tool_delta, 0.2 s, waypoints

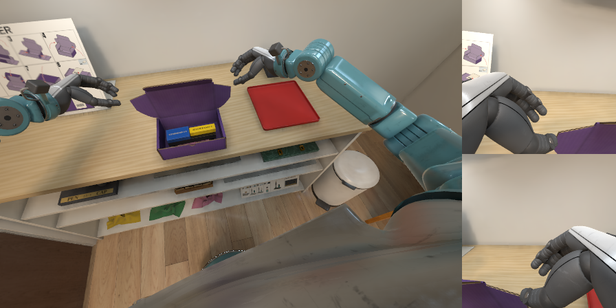R 17 335 493, -77 64 -1, -9 -9 99, 32, tips 15 24 124, 21 70 125, 4 70 125. L -324 336 400, 67 64 38, 42 9 -90, 30, tips 15 -24 124, 21 -69 125, 4 -69 125. Base. Camera 528, 0 85 53, 100 0 0

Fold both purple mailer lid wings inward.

R501490525500500500499t500500500i500499500m501499500 L505504530t500499500i500501500m500501500 B500500500
